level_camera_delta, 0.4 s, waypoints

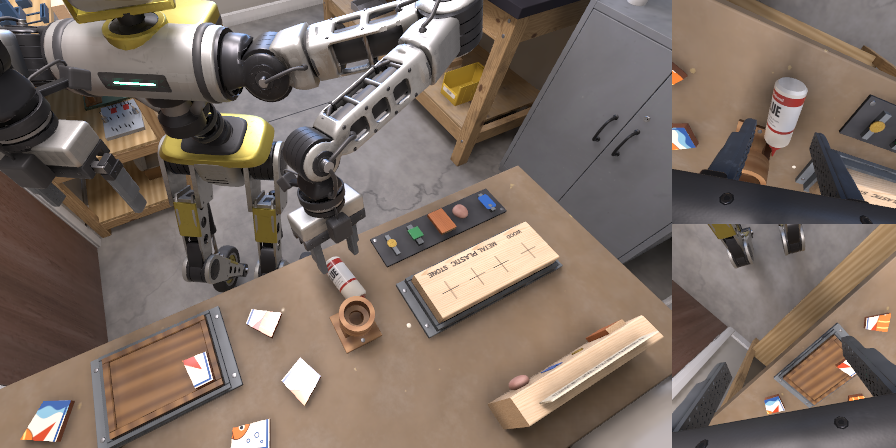R -337 370 286, 0 100 0, 100 0 -10, 110. L -4 531 279, 16 96 -23, 82 0 57, 54. Base. Camera 613, -1 84 55, 100 1 0

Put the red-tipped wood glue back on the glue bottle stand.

L502563496 B500500500
